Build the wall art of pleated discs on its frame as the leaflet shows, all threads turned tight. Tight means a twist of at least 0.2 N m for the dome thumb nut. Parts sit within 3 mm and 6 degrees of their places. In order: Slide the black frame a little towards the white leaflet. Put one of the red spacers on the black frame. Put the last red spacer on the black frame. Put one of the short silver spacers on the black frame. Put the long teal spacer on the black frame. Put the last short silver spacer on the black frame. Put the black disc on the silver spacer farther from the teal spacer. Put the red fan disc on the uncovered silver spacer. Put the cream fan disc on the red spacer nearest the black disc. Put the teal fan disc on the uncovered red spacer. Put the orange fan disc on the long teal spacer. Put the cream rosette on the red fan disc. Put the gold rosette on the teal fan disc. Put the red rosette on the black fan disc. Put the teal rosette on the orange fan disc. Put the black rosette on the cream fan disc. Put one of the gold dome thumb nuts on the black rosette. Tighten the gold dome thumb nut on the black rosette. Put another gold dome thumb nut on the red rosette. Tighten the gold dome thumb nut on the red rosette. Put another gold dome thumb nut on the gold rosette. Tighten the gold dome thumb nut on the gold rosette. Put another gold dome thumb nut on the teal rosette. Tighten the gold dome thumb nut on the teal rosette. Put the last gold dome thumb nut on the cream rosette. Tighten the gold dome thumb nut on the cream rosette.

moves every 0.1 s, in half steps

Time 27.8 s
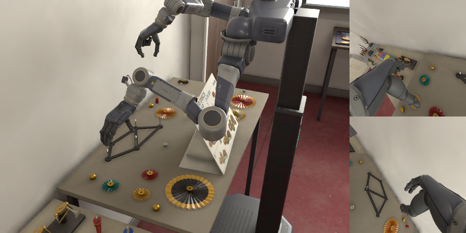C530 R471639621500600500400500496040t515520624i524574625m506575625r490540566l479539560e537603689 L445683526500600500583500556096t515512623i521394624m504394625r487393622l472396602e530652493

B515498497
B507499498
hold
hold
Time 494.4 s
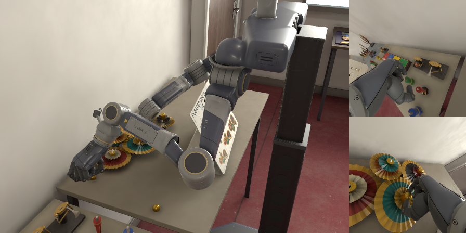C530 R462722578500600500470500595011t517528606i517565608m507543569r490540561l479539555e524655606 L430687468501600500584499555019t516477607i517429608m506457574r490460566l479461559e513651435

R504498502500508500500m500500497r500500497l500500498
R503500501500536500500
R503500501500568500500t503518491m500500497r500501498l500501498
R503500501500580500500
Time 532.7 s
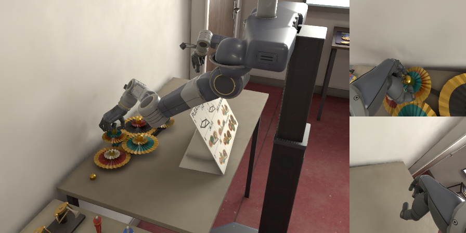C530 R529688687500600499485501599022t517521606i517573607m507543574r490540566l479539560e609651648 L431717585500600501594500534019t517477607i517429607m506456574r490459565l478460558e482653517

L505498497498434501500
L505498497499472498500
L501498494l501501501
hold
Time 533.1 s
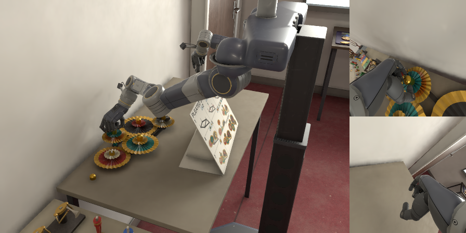C530 R529688687500600499485501599022t517521606i517573607m507543574r490540566l479539560e609651648 L431717585501600500585499553019t517477607i517429607m506456574r490459566l479461559e485649528

hold
hold
L503498501500504500500t500494499i500506500
L502498503501506502500t500490500i501509501
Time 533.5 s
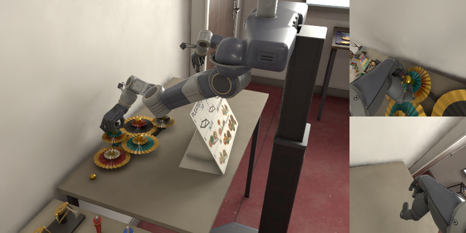C530 R529688687500600499485501599022t517521606i517573607m507543574r490540566l479539560e609651648 L431717585501600500585499552018t517476607i517430607m506456574r490460566l479461560e485649528

L502498499501506502500t500498499i500502499m500500499r500500499l500500499
L501498497500504500500t500497498i500502498m500500497r500500497l500500498
L501500497500504500500t501495497i501505496l501500497
L501498497500512500500i501505498m500500497r500500497
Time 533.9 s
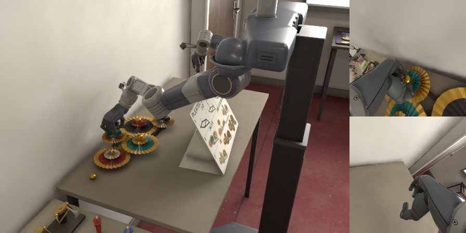C530 R529688687500600499485501599022t517521606i517573607m507543574r490540566l479539560e609651648 L431717585500600500588500548011t517471606i518434606m506456572r490460563l479461557e485650527

L499498496500546500500t501493498i501506498m500500497r500500497l501499497
L498498497500582500500i501507498m500500497r500500497e473522408
L498498497502596499500m500500497r500500497l500500498
L496500498502600499500t500492497m500500497r500500497l500500498
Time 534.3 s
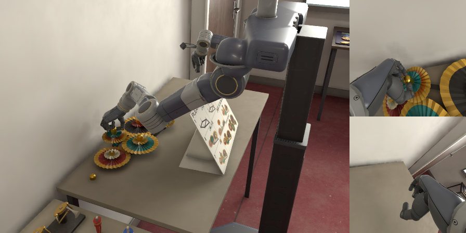C530 R529687687500600499485501599022t517521606i517573607m507543574r490540566l479539560e609651648 L431717585501600500600499490011t518472606i518435607m506456568r490460560l479461554e480654510

L497500499501600502500m500500497l500500498e487502418
L499500498501596502500m500500497r500499497l500499498
L497500499502586499500
L498500501502576499500m500499498l500499499e486480476
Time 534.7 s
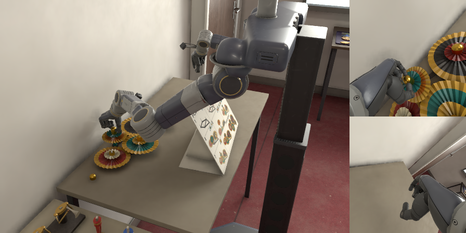C530 R529687687500600499485501599022t517521606i517573607m507543574r490540566l479539560e609651648 L431717585501600499571499429011t517472606i518435607m506456564r491459557l479460552e478653495

L498500501503568501500i501506498m500499498r499499499l500499499
L498500501503562501500
L498498501501560502500
L498500501500560500500r500498499l500499499
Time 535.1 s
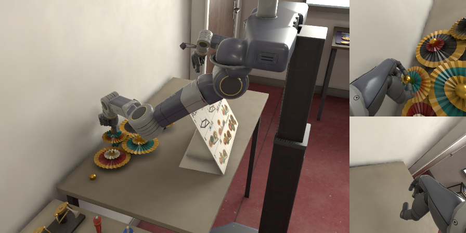C530 R529687687500600499485501599022t517521606i517573607m507543574r490540566l479539560e609651648 L431717586500600500536500407012t518472606i518435607m506455563r490458556l478459551e476651495

L498500501500562500500
L498500501502564499500
L499498503502544499500
L501498502502518499500
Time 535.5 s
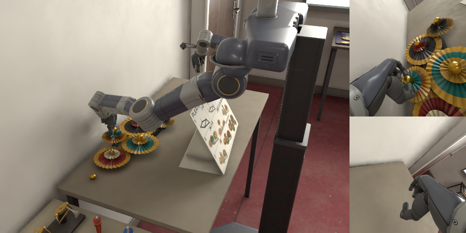C530 R529688687500600499485501599022t517521606i517573607m507543574r490540566l479539560e609651648 L430717586500600499494499400012t518472606i518435607m506455563r490457556l478458550e476649504

hold
hold
L503498501500496500500t500493498i501505498
L502498499500490500500t500497499i500502499
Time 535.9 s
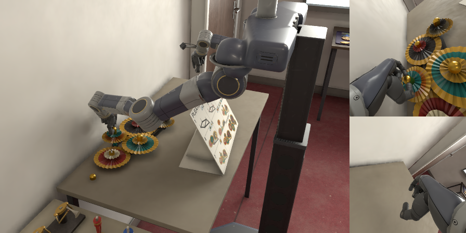C530 R529687687500600499485501599022t517521606i517573607m507543574r490540566l479539560e609651648 L430717586500600500495500400012t518472606i518435607m506455563r490457556l478458550e476649504

L499500498500466500500t500501500i500499500
L501500497500442500500t500502500i500498500e498506453
L503498498502434499500t500504500i500497500
L503498498502436499500t500504500i499496500
